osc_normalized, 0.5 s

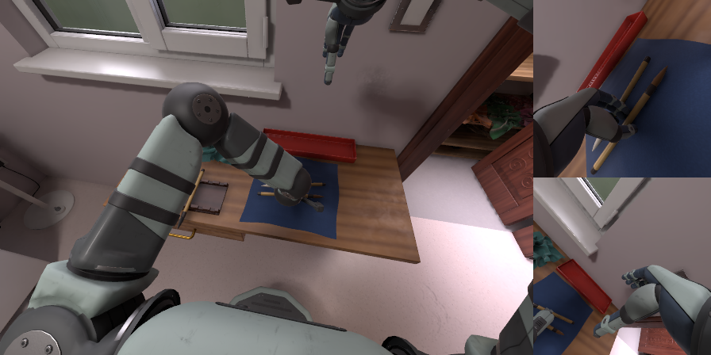R 527 -33 1219, 0 0 -100, 100 0 0, 81, tips 13 -10 103, 18 89 104, 3 90 105, -11 90 102. L 479 -12 815, 1 0 -100, -100 4 -1, 19, tips 12 -24 105, 18 -55 105, 4 -55 105, -11 -56 102. Base. Head 10 55. Camera 125 12 1410, 56 10 -82, 17 -98 0

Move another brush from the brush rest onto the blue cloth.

[-0.002, -0.002, 0.001, 0.000, 0.000, 0.000, -1.00, 0.000, 0.000, 0.000, 0.000, 0.000, 0.000, 0.000, 0.000, 0.000, 0.000, 0.000, 0.000, -0.005, 0.056, 0.270, -0.001, 0.014, -0.173, 0.31, 0.000, 0.035, -0.003, 0.000, -0.025, 0.000, 0.000, -0.025, 0.000, 0.000, -0.029, 0.003, 0.000, 0.000, 0.000, 0.000, 0.000]
